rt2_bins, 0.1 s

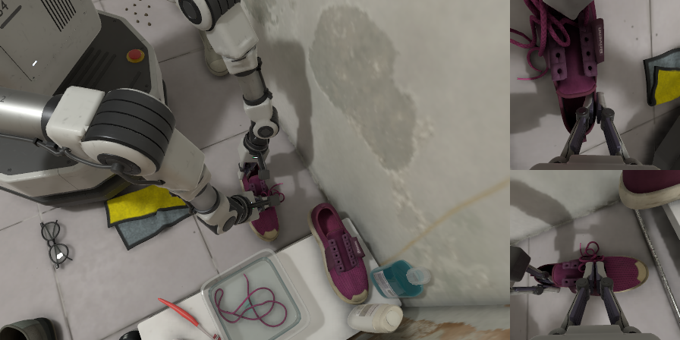R 629 -79 105, 38 52 -76, 56 -79 -26, 2. L 543 2 63, -13 -31 -94, -85 -46 26, 3. Camera 648 -360 947, -8 40 -91, 95 32 5

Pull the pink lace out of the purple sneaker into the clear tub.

0 128 128 128 128 128 128 255 128 128 128 128 128 128 254
